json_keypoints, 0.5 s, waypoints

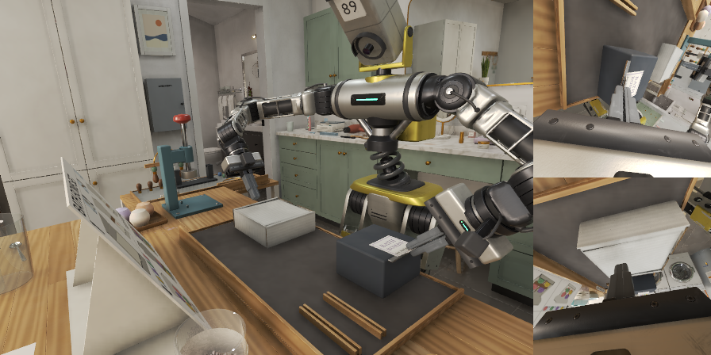R 437 -118 101, 3 61 -79, -100 0 -3, 0. L 390 330 99, 1 -74 -67, 0 -67 74, 1. Base. Camera 862 592 363, -53 -81 -25, -82 56 -6
{"right": {"points": [433.4, -191.5, 195.2, 446.6, -117.7, 100.9, 426.6, -117.7, 100.3]}, "left": {"points": [388.7, 419.1, 179.1, 390.1, 322.8, 106.7, 390.0, 337.0, 90.9]}, "base": [0.0, 0.0, 0.000]}

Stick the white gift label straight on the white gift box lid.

{"right": {"points": [433.9, -192.0, 194.4, 447.0, -118.2, 100.2, 427.1, -118.2, 99.6]}, "left": {"points": [388.4, 411.7, 192.5, 389.8, 318.6, 116.1, 389.6, 332.5, 101.8]}, "base": [0.0, -0.1, 0.000]}
